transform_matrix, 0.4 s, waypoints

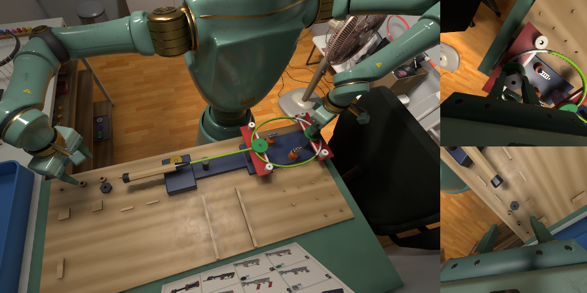R 282 -576 191, 0 1 -100, 84 -54 -1, 68. L 377 147 138, -1 0 -100, 31 -95 0, 32. Base. Camera 631 -325 733, -45 21 -87, 37 93 3
right matrix: 0.538 0.843 -0.003 0.282 0.843 -0.538 0.012 -0.576 0.008 -0.009 -1.000 0.191; gripper: 0.068
left matrix: 0.952 0.306 -0.010 0.377 0.306 -0.952 -0.003 0.147 -0.010 0.000 -1.000 0.138; gripper: 0.032
base: 0.000 0.000 0.000

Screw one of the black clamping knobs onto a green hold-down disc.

right matrix: 0.538 0.843 -0.003 0.282 0.843 -0.538 0.012 -0.576 0.009 -0.009 -1.000 0.191
left matrix: 0.953 0.304 -0.009 0.377 0.304 -0.953 -0.002 0.147 -0.010 -0.001 -1.000 0.142; gripper: 0.000
